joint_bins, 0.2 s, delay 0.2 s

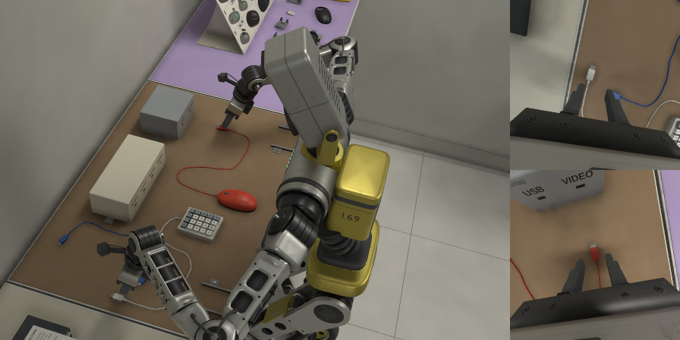R joints 62 87 -76 123 -113 62 -139, 396 -368 47, 36 0 -93, 1 -100 0, 38. L joints 38 72 -39 120 -112 84 -138, 417 328 73, 28 -2 -96, 3 -100 3, 38. Torso joints 360. Base. Camera -59 1112 1410, 16 -68 -72, -95 -30 7

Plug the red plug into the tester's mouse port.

128 128 128 128 128 128 128 89 127 129 128 127 128 125 126 89 128 128 128 128
